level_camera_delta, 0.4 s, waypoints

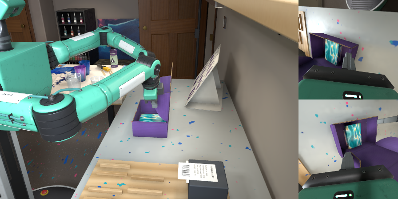R 14 442 919, 12 91 41, 10 -42 90, 0. L -31 512 1151, -5 88 -48, 9 48 87, 0. Base. Camera 598, -1 41 91, 100 2 0

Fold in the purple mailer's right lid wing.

R507501524499502491500 L500514500501500500501 B500500500
